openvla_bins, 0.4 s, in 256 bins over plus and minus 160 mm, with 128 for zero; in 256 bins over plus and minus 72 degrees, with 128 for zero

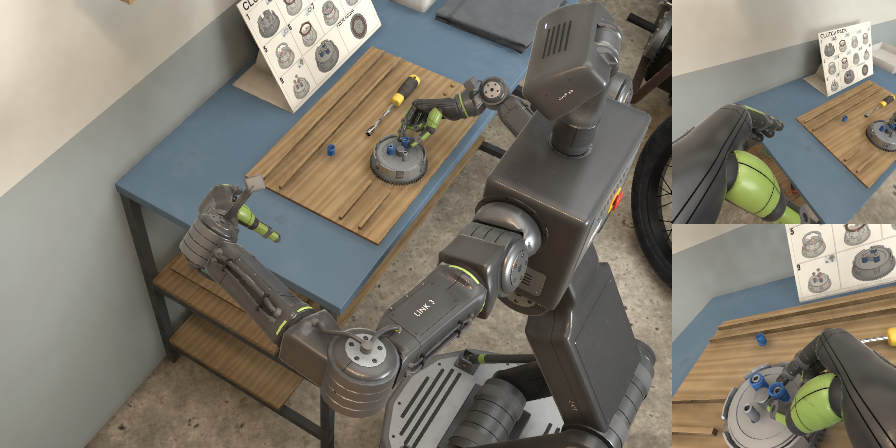R 163 -194 1912, -57 82 7, -73 -55 41, 6, tips 15 32 124, 15 61 126, 6 44 67, -10 41 60, -22 40 54. L -137 -16 1393, 50 18 85, 61 63 -49, 96, tips 15 12 123, 21 -106 124, 4 -106 125, -13 -107 122, -28 -104 102. Base. Camera 1434, 1 -63 -78

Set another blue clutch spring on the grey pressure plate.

128 128 128 128 128 128 40 128 120 128 127 137 128 128 128 129 128 128 129 128 128 129 128 128 128 128 128 128 255 128 128 128 128 128 128 128 128 128 128 128 128 128 128 128 128 128 128
